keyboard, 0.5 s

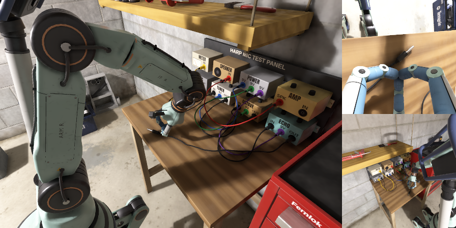R -60 495 575, -43 86 27, 11 -25 96, 1, tips 0 -10 131, 7 3 131, -7 4 131. Base. Camera 535, -3 60 80, 100 6 0

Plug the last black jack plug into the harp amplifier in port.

> a22 f25 w4 e1 z20 thumb 0 -10 1 index 12 7 2 middle -12 7 2
